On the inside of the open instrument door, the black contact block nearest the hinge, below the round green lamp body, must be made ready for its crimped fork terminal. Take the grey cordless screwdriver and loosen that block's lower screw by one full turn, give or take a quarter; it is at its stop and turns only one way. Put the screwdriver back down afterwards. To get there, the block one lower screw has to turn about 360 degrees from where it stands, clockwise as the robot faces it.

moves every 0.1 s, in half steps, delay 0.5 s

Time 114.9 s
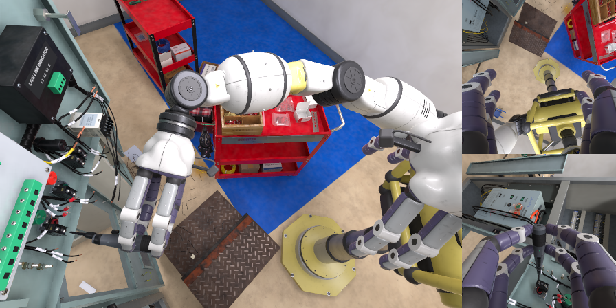C563 R463639266478540411502409459023t529476734i529525734m471525734r471475734e590631378 L584614283500600500537500593202t529617735i529383735m471383735r471617735e630568182

hold
hold
hold
hold
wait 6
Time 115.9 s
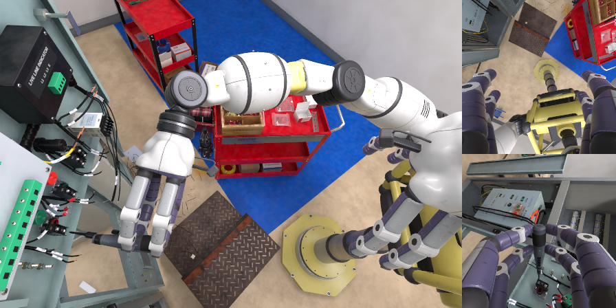C563 R463639266478540411502409459023t529476734i529525734m471525734r471475734e590631378 L584614283500600500537500593202t529617735i529383735m471383735r471617735e630568182

hold
hold
hold
hold
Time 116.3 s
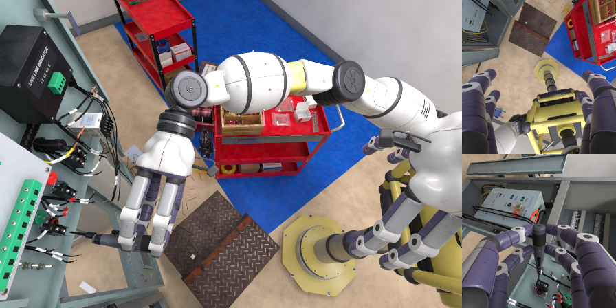C563 R463639266478540411502409459023t529476734i529525734m471525734r471475734e590631378 L584614283500600500537500593202t529617735i529383735m471383735r471617735e630568182

hold
hold
hold
hold
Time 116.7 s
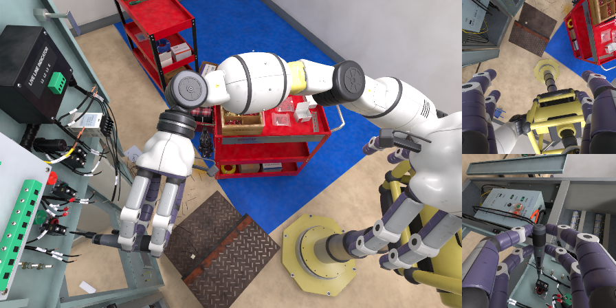C563 R463639266478540411502409459023t529476734i529525734m471525734r471475734e590631378 L584614283500600500537500593202t529617735i529383735m471383735r471617735e630568182

hold
hold
hold
hold
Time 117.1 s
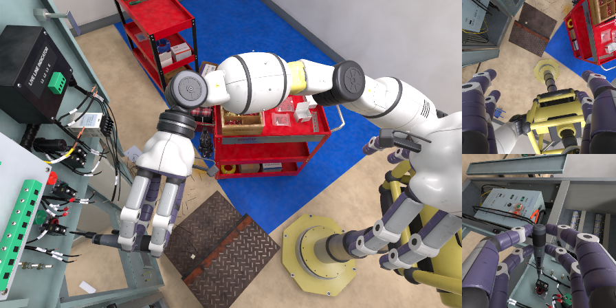C563 R463639266478540411502409459023t529476734i529525734m471525734r471475734e590631378 L584614283500600500537500593202t529617735i529383735m471383735r471617735e630568182

hold
hold
hold
Rt500522490m500468486r500531487
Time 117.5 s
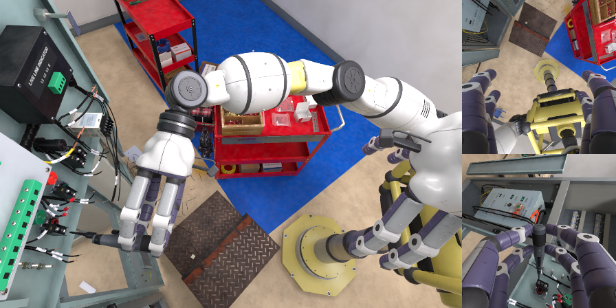C563 R463639266478540411502409459023t529476734i529525734m471525734r471475734e590631378 L584614283500600500537500593202t529617735i529383735m471383735r471617735e630568182

hold
hold
hold
hold
